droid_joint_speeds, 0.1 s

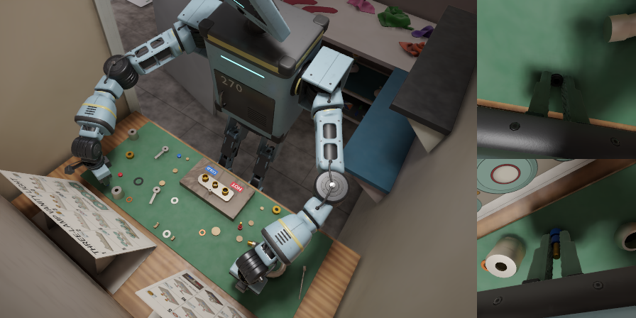R joints 82 32 -88 58 80 -74 39, 576 -300 40, 0 0 -100, -22 -98 0, 11. L joints 83 38 -93 57 85 -69 20, 565 361 26, 0 0 -100, 1 100 0, 16. Torso joints 498. Base. Camera 805 412 1058, -51 -28 -81, -57 82 7

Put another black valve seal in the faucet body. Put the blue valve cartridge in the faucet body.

[0.09, 0.08, 0.03, 0.18, 0.00, -0.12, 0.08, 1.00, 0.11, 0.13, 0.01, 0.34, -0.05, -0.12, 0.21, 0.91, 0.000, 0.000, 0.000, 0.00]
